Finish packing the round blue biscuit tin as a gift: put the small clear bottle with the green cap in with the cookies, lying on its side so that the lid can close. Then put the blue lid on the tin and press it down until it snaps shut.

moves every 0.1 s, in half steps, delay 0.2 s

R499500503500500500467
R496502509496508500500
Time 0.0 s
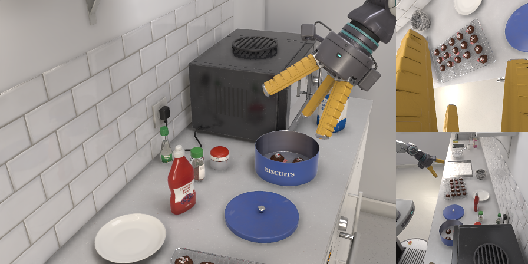C528 R539585417439578489541543580101e639517435

R489508518488520500500
R483514528480532497500
R479518537474540498500
R475520541470546500500
R476522543470546500500
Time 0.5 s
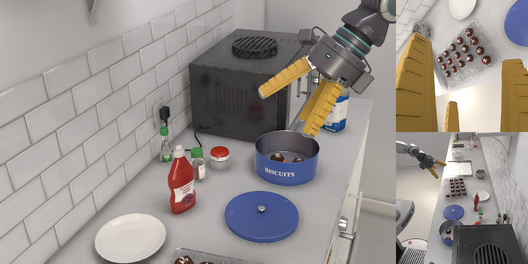C528 R536588421437578492557553563086e636517435

R476520543470546500500
R476520543470546500500
R474520544469546501500
R474520544469546501500
R476520543469546501500
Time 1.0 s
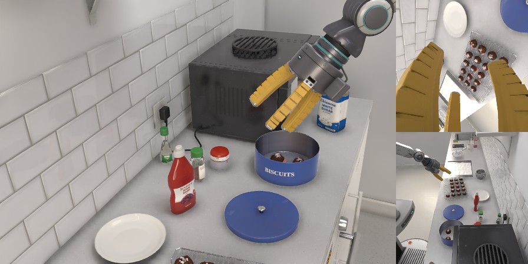C528 R529594432435576498575565516069e628518436

R476520543470544503500
R474522544468544504500
R474520544468546504500
R475520546468546504500
R476522543469544506500
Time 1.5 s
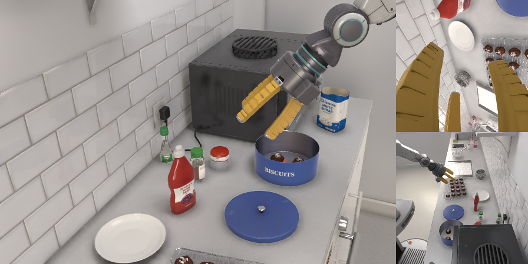C528 R522599442433574503569563465069e620520438

R474522544467544507500
R474520544467544507500
R475520546467544507500
R476522543467544507500
R476522543466542510500
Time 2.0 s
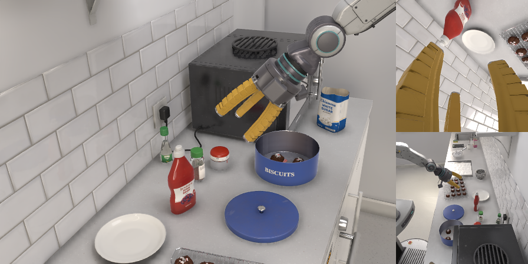C528 R514606454432573509538546420069e611524441

R474522544466542510500
R475522546466542510500
R474522544466542510500
R474522544466542510500
R474522544465542511500
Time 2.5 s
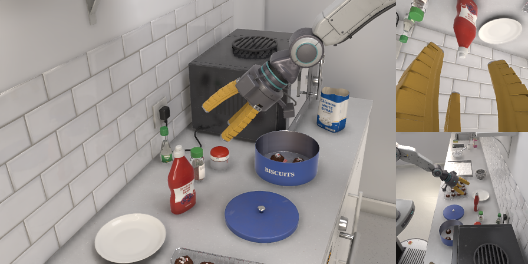C528 R507612464431571514503522403069e602529445

R475520546466542512500
R474520544466542512500
R476522543466542512500
R474524544466540512500
R474524544467540514500
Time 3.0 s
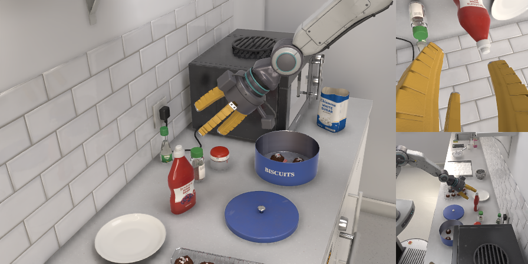C528 R499619477430569519460485409069e594536451

R475522546465540515500
R475522546465540515500
R473524547465540515500
R471526551466540517500
R469528552466540517500
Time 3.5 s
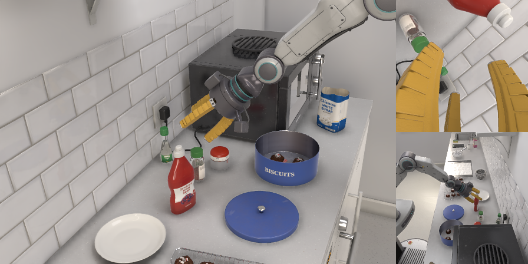C528 R491625489429567524435453440069e586545456

R468530554467538519500
R468532557470536519500
R465538561478530519500
R464542566487522518500
R468540561497512515500
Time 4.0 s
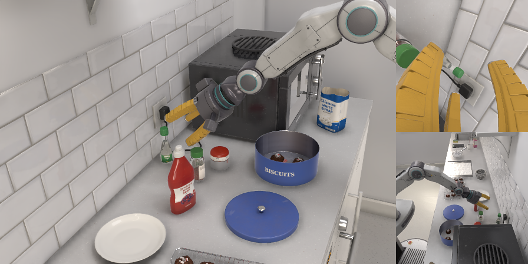C528 R482634502428563529431432476069e578559464

R474534549508504510500
R486522533509500504500
hold
hold
R503498501501500502500
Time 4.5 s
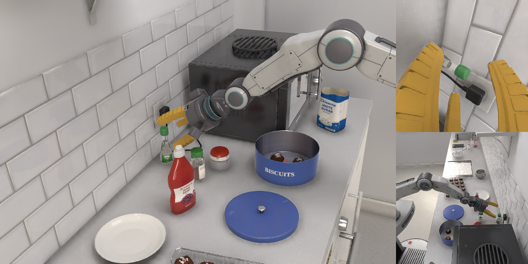C528 R476641513425557534435427478069e573572469

R503498501
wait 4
R503498501
hold
hold
R499500503
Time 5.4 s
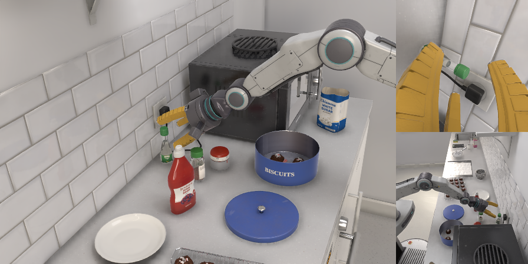C528 R476641513424556534436427478069e574571469

R489514509
R478528514
R472536520
R472532520
R480528518
R486520517500502500477
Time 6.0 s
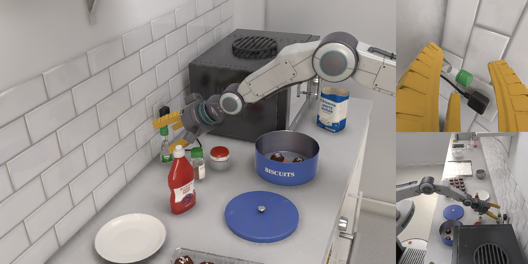C528 R470648516425556534435427478069e570584471

R491516517
R493514516
R496508509
hold
hold
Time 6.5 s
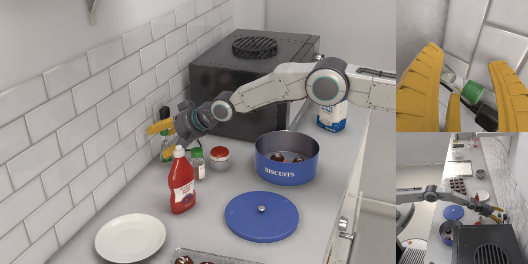C528 R467653520425557535435427479065e569595472

R503500501500500500460
R503498501501500502460
R503498501501500502460
R503498501500500500465
hold
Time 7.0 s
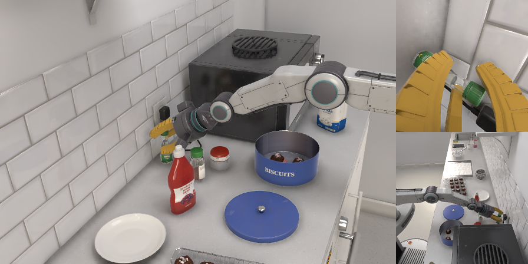C528 R467653520425556535435427478031e569595472

hold
hold
hold
hold
hold
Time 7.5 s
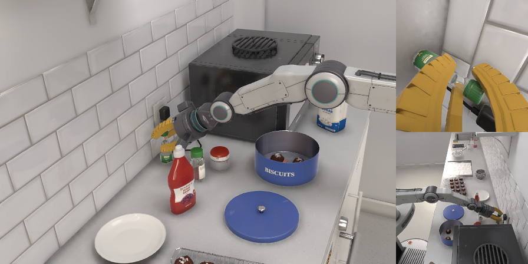C528 R467653520425556535435427478028e569595472

hold
hold
hold
hold
hold
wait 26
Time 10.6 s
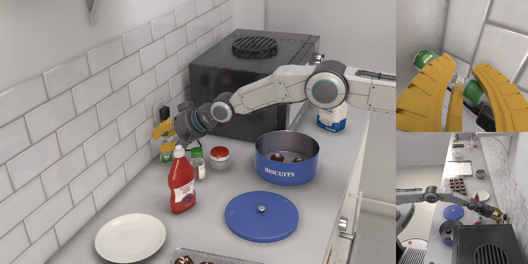C528 R467653520425556535435427478028e569595472

hold
hold
hold
hold
hold
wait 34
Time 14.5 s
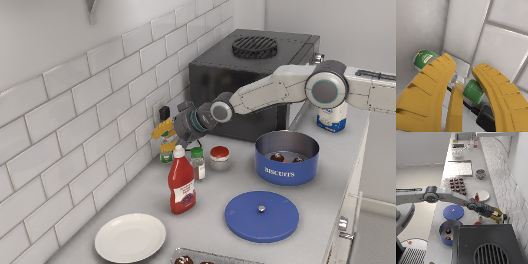C528 R467653520425556535435427478027e569595472

R513478495504496495500
R530458488511490491500
R541440484517484486500
R548444483522480481500
R548452487524476477500
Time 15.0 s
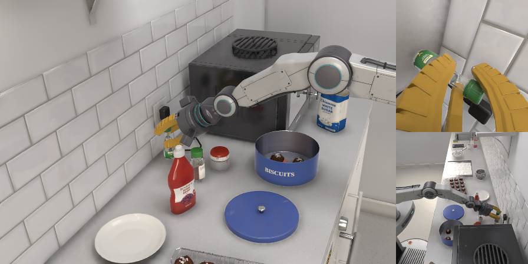C528 R472646517426558535433433468028e571581471

R548466492527474474500
R549476493532468471500
R551484492534464467500
R550488495534462467500
R549492498534460467500
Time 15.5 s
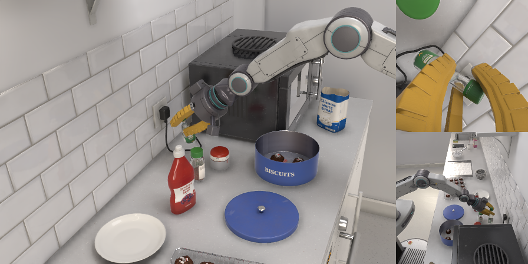C528 R486637514434568532434468432027e578563470

R549494498532458466500
R551494497532458466500
R551494497530456467500
R551494497528456468500
R551496497526454469500
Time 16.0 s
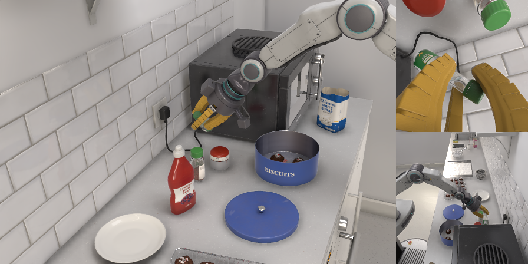C528 R498636513443576530460506409027e583554469

R553498496526454469500
R555498497525452470500
R557498496522452469500
R554500495520454470500
R553500496518456474500
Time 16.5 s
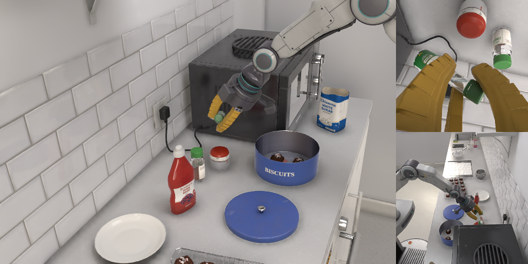C528 R512636511453584526508533406027e589547468

R550502495517458477500
R550500495515458478500
R553502496514456476500
R554504495512456477500
R553506493511456478500
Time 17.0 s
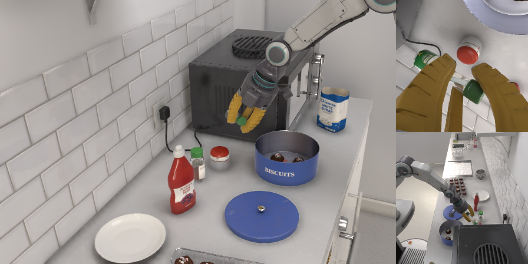C528 R527637509464591522556540427027e594542468

R556504494511456478500
R558506493509456479500
R558506493507456480500
R558506493507454480500
R558506493505454481500
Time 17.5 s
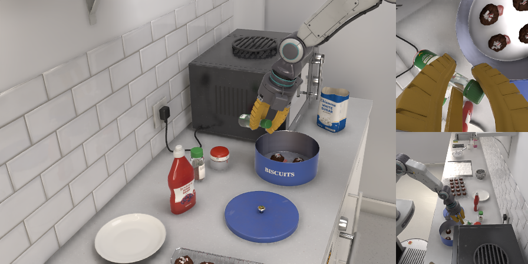C528 R541638506474595518585532457027e599538468

R560508492505454481500
R557508491504454482500
R549506493501462486500
R537504496501472490500
R520500498502484495500
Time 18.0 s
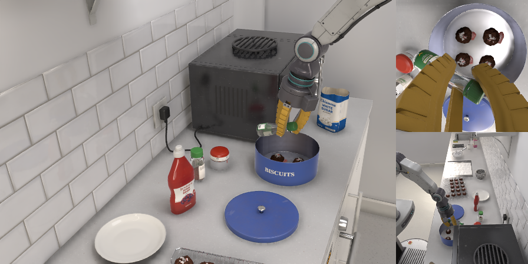C528 R555640504483598513598517497027e604535468

hold
hold
hold
hold
R501500502500500500500
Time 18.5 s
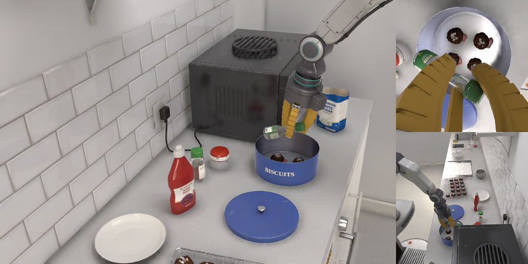C528 R558640504485598512599515504027e605534468

hold
hold
hold
hold
hold
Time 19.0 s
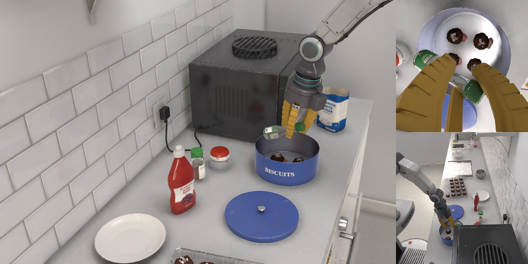C528 R558641504485598512599515504027e605534468

hold
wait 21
R499514503504494503500
R497530504507488505500
R497546506508486507500
R498554505508486507500
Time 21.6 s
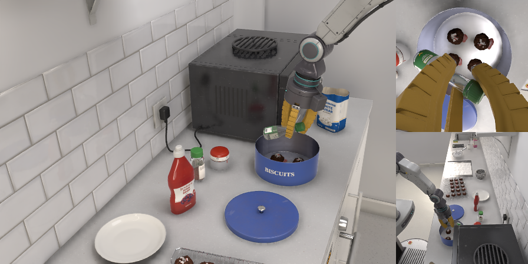C528 R558643504483598513598516507027e604535469

R499558503
R500554500
R500540500500498500500
R500526500
R500518500
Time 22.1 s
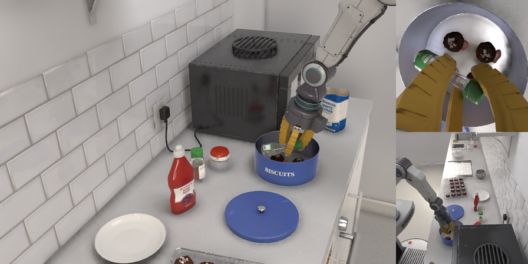C528 R557657505479597516597518516027e597543474

R502514499501500502510
R503508501501502502506
hold
R500498500500500500500
R500498500
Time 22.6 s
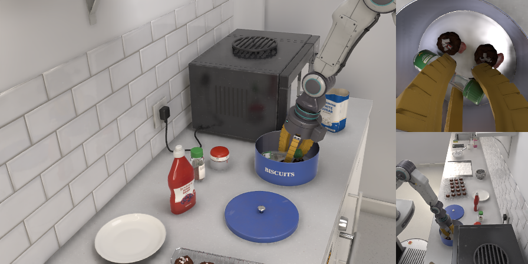C528 R557662505479596516597519516029e596545475

hold
R501500502500500500507
hold
hold
hold
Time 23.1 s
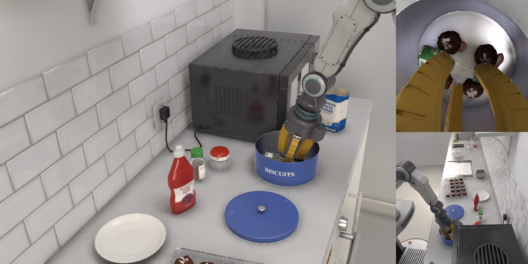C528 R557661505479596516597519516035e596545475

hold
hold
hold
R502476499
R503450494
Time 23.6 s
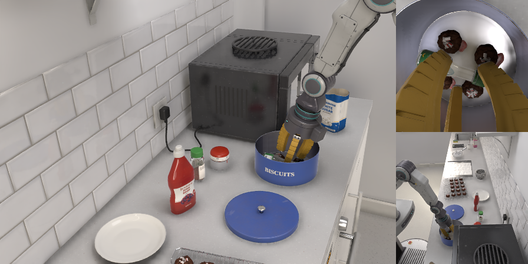C528 R557661505479596516597519516043e596545475

R500434484497500499500
R493432472496498497500
R480444452493498495500
R468464431489496492500
R456486417491496491500
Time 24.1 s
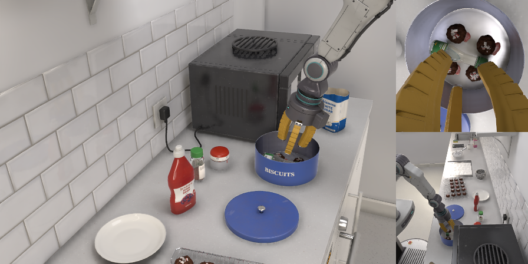C528 R556647500480597514597518517043e602535467

R451498413491496491500
R452502410490496490500
R452504410491496489500
R452508410493496488500
R454512413493498488500
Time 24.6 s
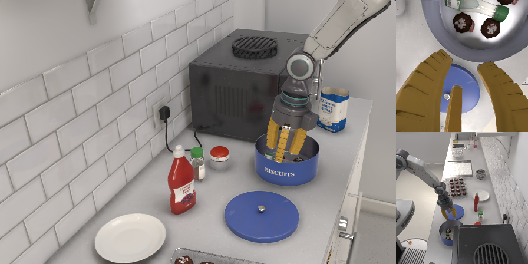C528 R544644477488599505598511519043e594537456

R457520423496498489500
R464528435497498490500
R474530450499498494500
R483526466498500497500
R491514484499500498500
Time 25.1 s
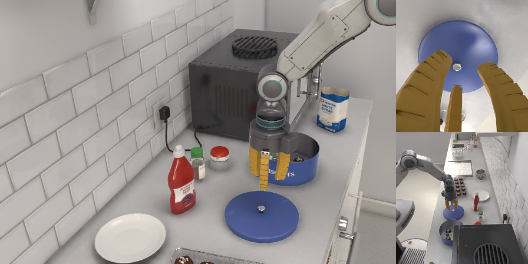C528 R533650456499600500598501520043e583546447

hold
hold
hold
hold
R501518502500500500484
R501538502
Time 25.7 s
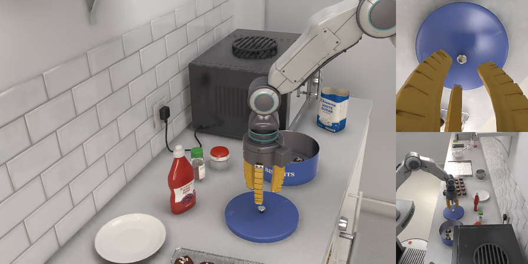C528 R531652453500600500598500521043e581548446

R503546501
R503542501
R501536502
R501530502
R501522502
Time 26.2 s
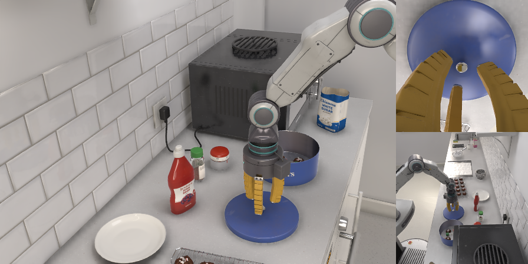C528 R531662453500600500598500521036e576554447

R503514501
R501508502
R501506502500500500490
R501506502500500500490
R501506502500500500490
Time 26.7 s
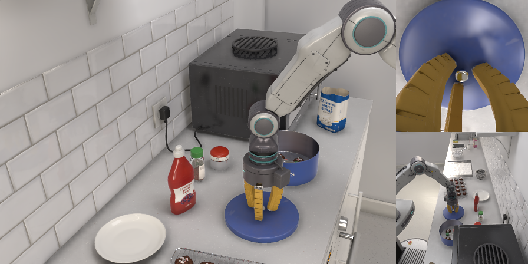C528 R531666453500600500598500521029e575556447

hold
R501508502500500500490
R501506502500500500490
R501506502500500500490
hold
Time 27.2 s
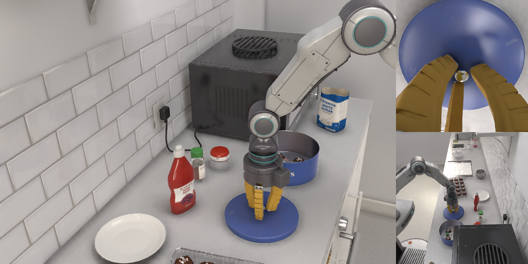C528 R531666453500600500598500521017e575556447

hold
R501506502500500500493
hold
hold
R505480509500502500500
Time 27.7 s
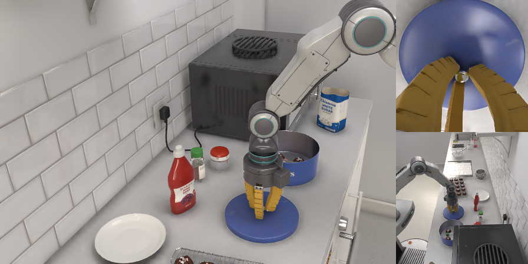C528 R531666453500600500598500521017e575556447

R508454518500504500500
R509430525500506500500
R511420528500506500500
R512416530500508500500
R517424534500510500500
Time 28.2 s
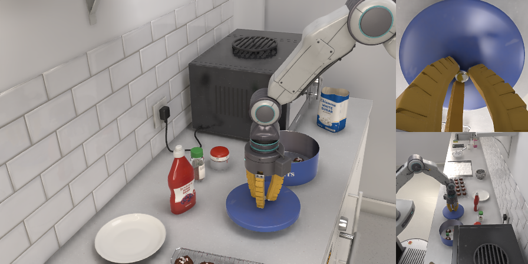C528 R533655457500600500598500517017e581547449

R526448554500514500500
R536472576500520500500
R544490590499524498500
R545496594499526498500
R546500595500528500500
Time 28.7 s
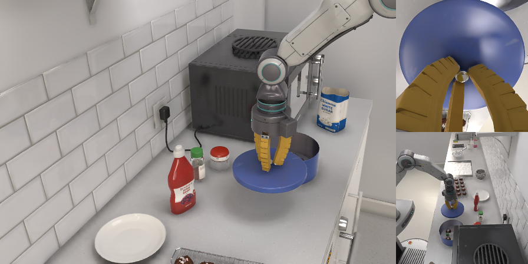C528 R541641474500600500600500501017e590540456

R545502594501528502500
R542504587500524500500
R538504577500520500500
R530504561500516500500
R523504545500514500500
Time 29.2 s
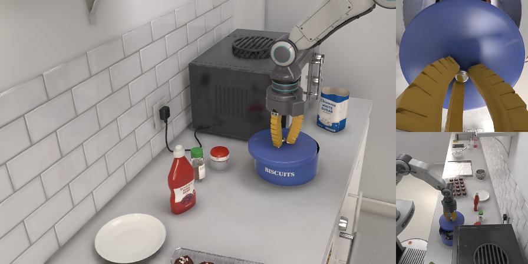C528 R551642496500600500598500479017e596541469

R513502523
R505500509
hold
hold
R500498500
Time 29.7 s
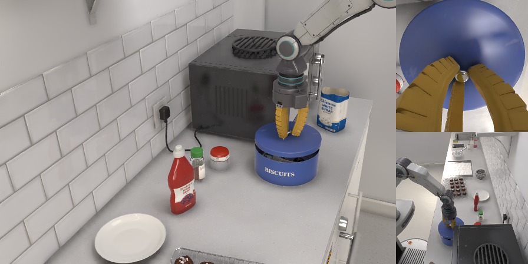C528 R555643504500600500596500472017e597542473

hold
R499498498
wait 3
R501510502
R499520503
R501522502
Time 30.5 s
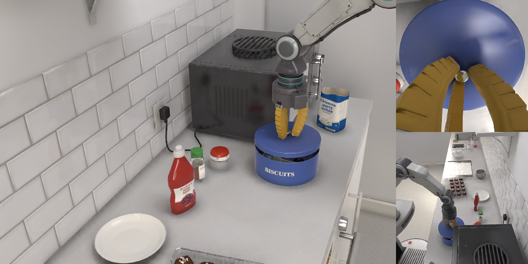C528 R555643504500600500596500472017e597542473

R501516502
R500514500
R502516499
R502518499
R500518500
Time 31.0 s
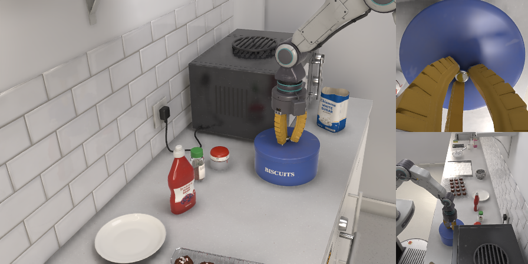C528 R555648504500600500596500472016e595545474

R501518502500500500504
R500524500
R500532500
R500538500500500500490
R500538500
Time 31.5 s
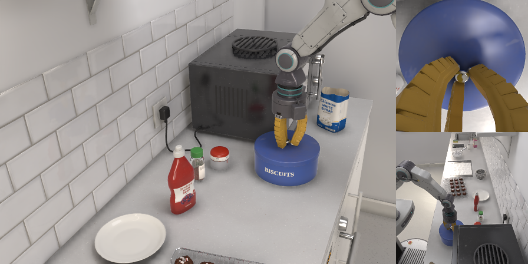C528 R555650504500600500596500472017e594546475

hold
hold
hold
hold
R500522500
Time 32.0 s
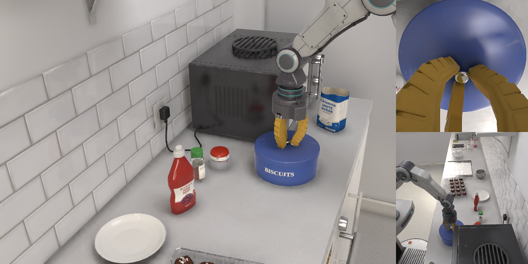C528 R555651504499600501596501472017e594546475

R500508500499500498517
R500506500
hold
hold
hold
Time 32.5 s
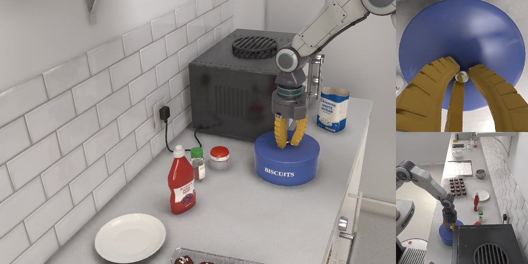C528 R555650504500600500596500472019e595546475

hold
R501504502
R501488502
R502468499500500500521
R503450498502500503500
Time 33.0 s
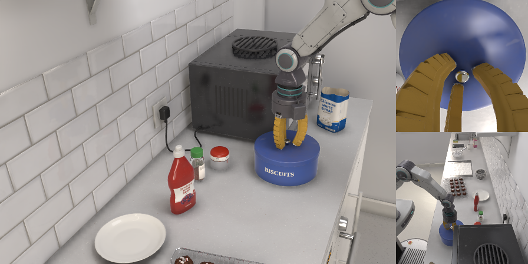C528 R555650504500600500596500472034e595545474

R507444496503500505500
R512446493509500511500
R517448490511500516500
R522452486515500519500
R522458486517500522500
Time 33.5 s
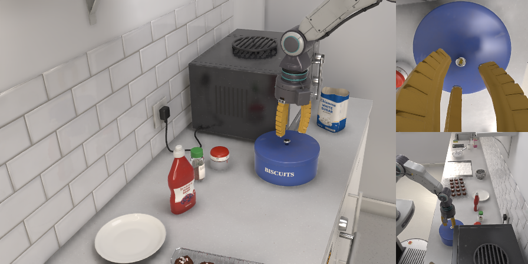C528 R556637503493600505596508472055e604534468

R522462486517500522500
R522464486516500521500
R516470489511500516500
R512480493509500511500
R505490497504500507500
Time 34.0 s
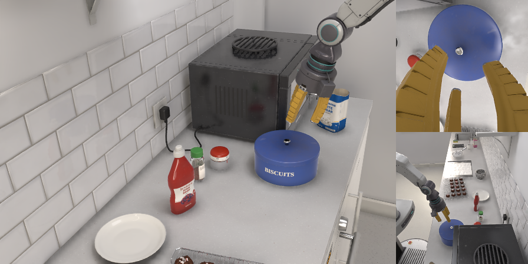C528 R562625498473594520591532475057e619523457

hold
hold
hold
hold
hold
